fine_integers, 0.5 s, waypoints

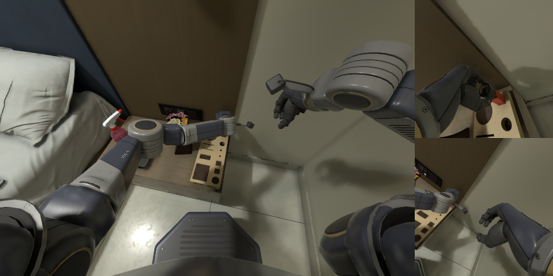R 403 -215 430, 0 0 -100, 99 -14 0, 23, tips 15 28 124, 24 66 125, 7 66 125, -10 40 66, -22 40 59. L 638 -99 127, 21 0 -98, -98 4 -21, 19, tips 15 -24 124, 16 -70 125, 6 -45 63, -10 -43 56, -22 -42 51. Base. Head 0 54. Camera 106 -1 757, 58 0 -82, 0 -100 0
40284,-21511,42999,-23738,-20561,46,2250,1501,2812,12440,2360,6572,12533,676,6552,12493,-982,4030,6566,-2156,3956,5929,63808,-9916,12658,-20667,21504,-2157,1883,1513,-2366,12389,1558,-6968,12532,616,-4529,6338,-970,-4294,5636,-2193,-4193,5074,0,0,0,-11,9501

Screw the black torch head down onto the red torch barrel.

40283,-21513,42999,-23803,-20496,26,2250,1499,2821,12439,2360,6610,12527,678,6557,12490,-984,4022,6562,-2170,3968,5881,63784,-9937,12730,-20691,21513,-1952,2552,1703,-1868,12383,1351,-7407,12519,615,-4523,6782,-970,-4194,5936,-2094,-4086,5470,4,16,1,-18,9501
